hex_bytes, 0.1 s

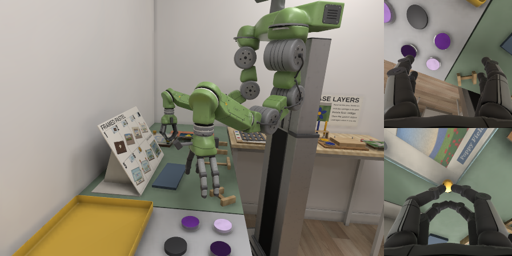R -120 424 1331, 2 100 -6, 92 1 40, 8, tips 18 -11 144, 18 14 145, -18 5 142, -18 -5 142. L 40 339 656, 0 100 0, -32 0 95, 126, tips 18 74 147, 18 -74 147, -18 -74 147, -18 74 147. Base. Camera 478, 1 26 97, 100 -4 0

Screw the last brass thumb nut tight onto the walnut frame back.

8057CC801832804AA5FFF800800800800800800800800800800800800800800800800800800000800800800800800800800800800800800800800800800
